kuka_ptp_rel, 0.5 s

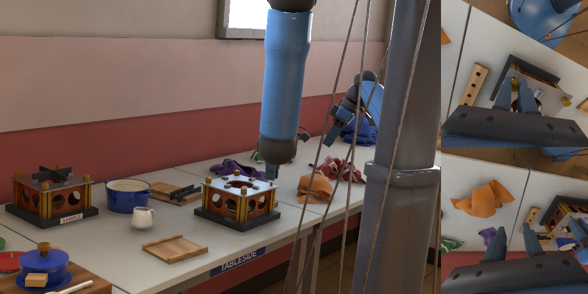R joints 12 -9 129 21 -104 -46, 417 -212 228, 32 28 -91, -67 74 0, 34. L joints -33 0 108 0 -108 70, 375 25 141, 0 1 -100, -60 80 0, 17. Torso joints 781. Base. Camera -1047 978 613, 86 -46 -23, -46 -89 7

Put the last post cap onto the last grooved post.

R: PTP_REL {A1 0.10, A2 0.02, A3 -0.05, A4 0.05, A5 -0.01, A6 -0.08}
L: PTP_REL {A1 -0.13, A2 0.08, A3 -0.62, A4 0.04, A5 0.52, A6 -0.02}
L: GRIP(0.3)
